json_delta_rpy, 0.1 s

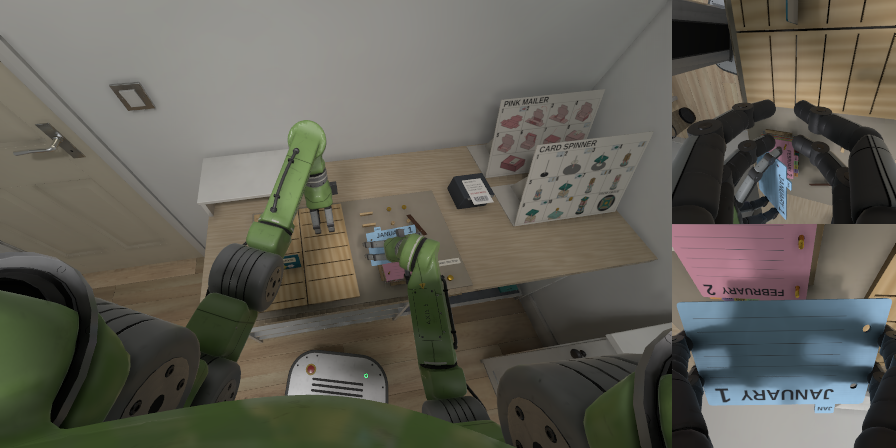R 477 -129 136, 51 6 -85, -26 96 -9, 126, tips 18 -80 142, 18 82 141, -18 82 141, -18 -81 142. L 477 78 224, -25 -14 -96, 94 20 -27, 15, tips 18 16 146, 18 -15 146, -18 -16 147, -18 16 147. Base. Camera 100 7 863, 51 5 -86, 10 -99 0

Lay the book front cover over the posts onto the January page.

{"right": {"position": {"x": -1.8, "y": -7.9, "z": -6.3}, "rotation": {"roll": -0.3, "pitch": 4.2, "yaw": -0.4}}, "left": {"position": {"x": -8.6, "y": 18.6, "z": -7.2}, "rotation": {"roll": 1.1, "pitch": -2.0, "yaw": 0.3}}}
